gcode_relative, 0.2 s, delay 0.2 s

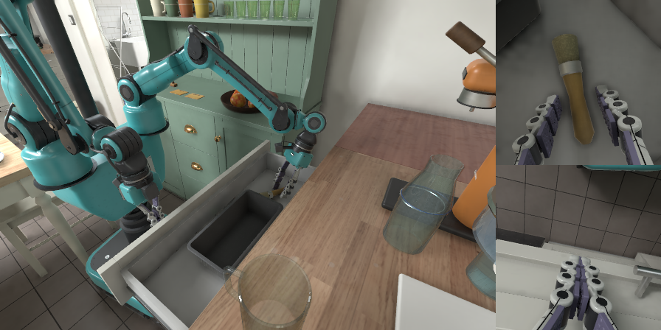R 398 -185 813, 17 -3 -99, 19 98 0, 0. L 649 136 784, -27 -32 -91, -76 66 0, 45. Camera 811 -479 1328, -35 74 -58, 91 42 -1

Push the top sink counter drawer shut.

T1 G91 G1 X1.4 Y-0.8 Z0.5 A0.0 B0.0 C0.0 S0.6
T2 G91 G1 X3.3 Y7.2 Z36.4
